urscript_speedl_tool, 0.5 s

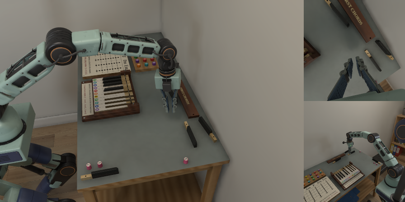R 72 742 805, 10 100 -1, 98 -10 -16, 15. Base. Camera 839, -1 66 75, 100 1 0

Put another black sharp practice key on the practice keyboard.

speedl(in_tool([-0.099, 0.138, 0.073, -0.13, 0.00, -0.66]), a=5)
rq_move(228)
set_base([0.000, 0.000, 0.000])
